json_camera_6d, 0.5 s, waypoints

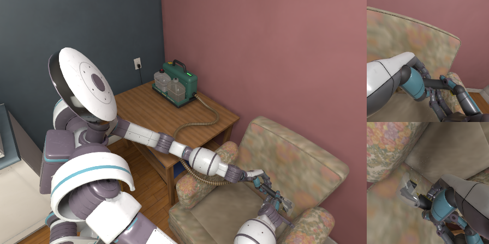R 532 430 1111, 61 -48 64, -20 69 70, 31, tips 21 30 153, 29 83 154, 5 80 154. L 490 391 1125, 60 79 11, -64 56 -53, 25, tips 20 -32 153, 29 -79 154, 5 -75 154. Base. Camera 1797, 0 -73 -68
{"right": {"position": [0.532, 0.430, 1.111], "rotation": [0.771, 0.551, -0.321, -0.199, 0.686, 0.700], "gripper": 0.031, "thumb": [0.021, 0.030, 0.153], "index": [0.029, 0.083, 0.154], "middle": [0.005, 0.080, 0.154]}, "left": {"position": [0.490, 0.391, 1.125], "rotation": [0.479, -0.246, -0.843, -0.639, 0.561, -0.527], "gripper": 0.025, "thumb": [0.020, -0.032, 0.153], "index": [0.029, -0.079, 0.154], "middle": [0.005, -0.075, 0.154]}, "base": [0.000, 0.000, 0.000]}

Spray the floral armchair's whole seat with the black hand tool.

{"right": {"position": [0.577, 0.422, 1.124], "rotation": [0.784, 0.513, -0.350, -0.127, 0.684, 0.718], "gripper": 0.017, "thumb": [0.021, 0.066, 0.141], "index": [0.029, 0.059, 0.146], "middle": [0.006, 0.076, 0.152]}, "left": {"position": [0.534, 0.382, 1.138], "rotation": [0.432, -0.249, -0.867, -0.627, 0.607, -0.487], "gripper": 0.010, "thumb": [0.027, -0.067, 0.140], "index": [0.028, -0.056, 0.145], "middle": [0.007, -0.066, 0.150]}, "base": [0.000, 0.000, 0.000]}
